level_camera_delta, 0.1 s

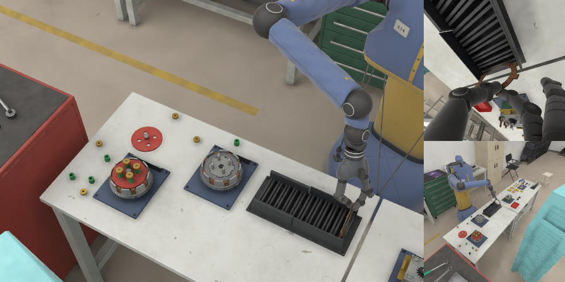R 400 1607 984, 0 90 -43, 88 20 43, 33, tips 0 3 169, 15 103 172, -15 14 176. Base. Camera 1749, -2 79 62, 100 3 0

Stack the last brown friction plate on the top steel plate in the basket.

R500472500500500500485t500509495i500500500m500483492 B500500500
